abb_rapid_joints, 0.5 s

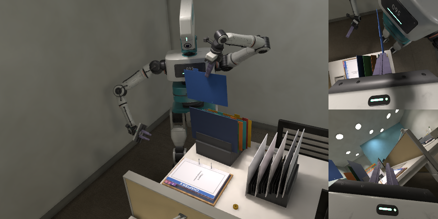R joints 28 64 -91 85 59 75 47, 448 -279 883, 76 57 32, 59 -39 -71, 20. L joints 133 41 -94 99 -32 98 -54, 310 111 1228, -24 -29 -93, -84 53 5, 0. Torso joints 370. Base. Camera 1846 84 1891, -86 -14 -50, -11 99 -11
T_ROB_R: MoveAbsJ [28.3,64.3,-91.5,84.8,58.8,75.1,46.6], vmax, fine, tool0;
T_ROB_R: g_MoveTo 20.3;
T_ROB_L: MoveAbsJ [133.5,41.1,-94.0,99.3,-32.3,98.2,-53.9], vmax, fine, tool0;
T_ROB_L: g_MoveTo 0.5;
Set_torso [369.6];
Set_base [0.0,0.0,0.0];

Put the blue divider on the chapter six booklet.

T_ROB_R: MoveAbsJ [24.2,74.0,-91.0,84.0,49.7,89.3,36.2], vmax, fine, tool0;
T_ROB_L: MoveAbsJ [136.8,25.4,-90.9,85.3,-32.8,95.0,-49.2], vmax, fine, tool0;
T_ROB_L: g_MoveTo 0.0;
Set_base [0.1,-0.1,0.0];
